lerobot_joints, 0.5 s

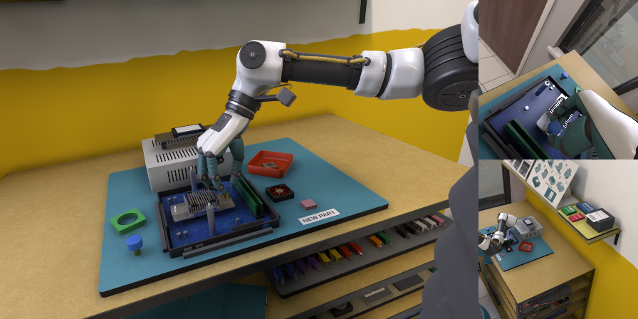R joints 3 40 97 67 -73 -48, 418 -357 69, -1 0 -100, 64 77 -1, 17, tips 13 29 124, 25 60 126, 6 61 125, -10 40 58, -21 40 53. Torso joints 455. Base. Camera 234 118 356, 28 -86 -42, -96 -27 -7
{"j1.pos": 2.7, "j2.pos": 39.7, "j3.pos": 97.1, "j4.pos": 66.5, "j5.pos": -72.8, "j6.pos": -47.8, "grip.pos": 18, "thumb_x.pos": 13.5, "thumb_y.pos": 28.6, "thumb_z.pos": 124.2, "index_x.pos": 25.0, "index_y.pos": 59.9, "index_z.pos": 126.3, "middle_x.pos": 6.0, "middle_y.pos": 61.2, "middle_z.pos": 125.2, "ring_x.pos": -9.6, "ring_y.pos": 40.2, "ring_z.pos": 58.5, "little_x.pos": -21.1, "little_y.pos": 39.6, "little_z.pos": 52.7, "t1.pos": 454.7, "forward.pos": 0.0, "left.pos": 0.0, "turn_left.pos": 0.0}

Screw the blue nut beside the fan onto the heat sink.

{"j1.pos": -7.2, "j2.pos": 26.7, "j3.pos": 109.3, "j4.pos": 17.7, "j5.pos": -64.0, "j6.pos": 14.9, "grip.pos": 2, "thumb_x.pos": 16.7, "thumb_y.pos": 42.4, "thumb_z.pos": 120.1, "index_x.pos": 22.1, "index_y.pos": 49.9, "index_z.pos": 122.4, "middle_x.pos": 5.7, "middle_y.pos": 55.0, "middle_z.pos": 122.4, "ring_x.pos": -10.6, "ring_y.pos": 41.7, "ring_z.pos": 56.7, "little_x.pos": -21.0, "little_y.pos": 40.5, "little_z.pos": 51.2, "t1.pos": 454.7, "forward.pos": -0.1, "left.pos": 0.0, "turn_left.pos": 0.0}
